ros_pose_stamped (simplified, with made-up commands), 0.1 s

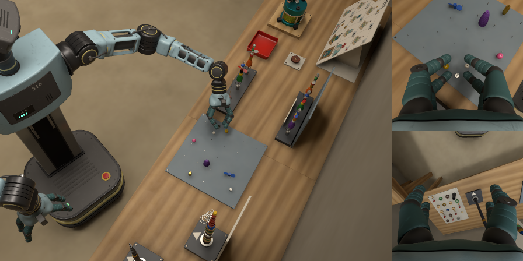R 500 -172 1132, 0 0 -100, 0 100 0, 112, tips 19 -66 131, 19 66 131, -19 66 131, -19 -66 131. L 498 544 840, 56 -38 -74, -56 -83 0, 22, tips 19 19 131, 19 -19 131, -19 -19 131, -19 19 131. Base. Camera 966 -86 2239, -32 34 -88, 66 75 5
right_pose: {position: {x: 0.4996, y: -0.1721, z: 1.1316}, orientation: {x: 0.000, y: -1.000, z: 0.000, w: 0.001}}
right_gripper: {position: 0.1117}
right_thumb: {thumb_x: 0.0186, thumb_y: -0.0658, thumb_z: 0.1312}
right_index: {index_x: 0.0186, index_y: 0.0657, index_z: 0.1312}
right_middle: {middle_x: -0.0186, middle_y: 0.0657, middle_z: 0.1312}
right_ring: {ring_x: -0.0186, ring_y: -0.0657, ring_z: 0.1312}
left_pose: {position: {x: 0.4975, y: 0.5442, z: 0.8397}, orientation: {x: 0.892, y: -0.272, z: 0.344, w: 0.107}}
left_gripper: {position: 0.0220}
left_thumb: {thumb_x: 0.0186, thumb_y: 0.0192, thumb_z: 0.1313}
left_index: {index_x: 0.0186, index_y: -0.0190, index_z: 0.1311}
left_middle: {middle_x: -0.0186, middle_y: -0.0195, middle_z: 0.1311}
left_ring: {ring_x: -0.0186, ring_y: 0.0192, ring_z: 0.1309}
base: {forward: 0.0000, left: 0.0000, turn_left: 0.000}

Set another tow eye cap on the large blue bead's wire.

right_pose: {position: {x: 0.4997, y: -0.1720, z: 1.1315}, orientation: {x: 0.000, y: -1.000, z: 0.000, w: 0.001}}
left_pose: {position: {x: 0.4974, y: 0.5449, z: 0.8385}, orientation: {x: 0.892, y: -0.271, z: 0.345, w: 0.107}}
left_gripper: {position: 0.0224}
left_index: {index_x: 0.0186, index_y: -0.0187, index_z: 0.1313}
left_middle: {middle_x: -0.0186, middle_y: -0.0191, middle_z: 0.1312}
left_ring: {ring_x: -0.0186, ring_y: 0.0192, ring_z: 0.1314}
